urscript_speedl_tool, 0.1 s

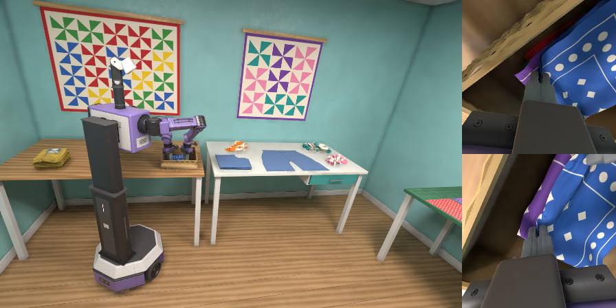R -317 828 1730, -12 99 4, -82 -12 56, 3. L -437 827 1703, 10 99 8, 55 -12 82, 4. Base. Camera 881, 4 39 92, 100 -9 0

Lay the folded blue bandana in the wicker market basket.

speedl(in_tool([0.001, 0.005, -0.005, 0.00, 0.00, 0.00]), a=5) # right
rq_move(255) # right
speedl(in_tool([0.003, -0.001, -0.005, 0.00, 0.00, 0.00]), a=5) # left
rq_move(240) # left
set_base([0.000, 0.000, 0.00])
